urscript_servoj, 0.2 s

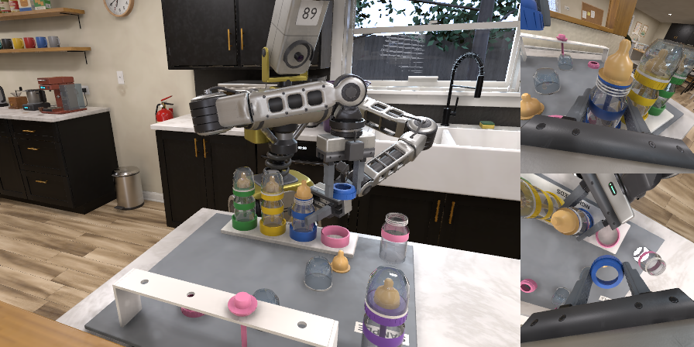R joints 99 28 -85 84 -83 99 -113, 492 -120 173, 1 0 -100, 18 98 0, 55. L joints 76 21 -107 102 -83 -9 -24, 393 -160 79, 14 -97 -18, -99 -14 0, 54. Torso joints 455. Base. Camera 1025 -578 450, -85 42 -33, 45 90 -2
servoj([1.7222, 0.4949, -1.4877, 1.4660, -1.4560, 1.7326, -1.9776]) # right
rq_move(128) # right
servoj([1.3267, 0.3654, -1.8751, 1.7747, -1.4492, -0.1639, -0.4193]) # left
rq_move(131) # left
set_torso([0.455])
set_base([0.000, 0.000, 0.0000])

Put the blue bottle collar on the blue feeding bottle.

servoj([1.7467, 0.6126, -1.4221, 1.6734, -1.3906, 1.7982, -2.2978]) # right
rq_move(147) # right
servoj([1.3266, 0.3693, -1.8742, 1.7765, -1.4552, -0.1624, -0.4135]) # left
rq_move(140) # left
set_base([0.000, 0.000, -0.0005])
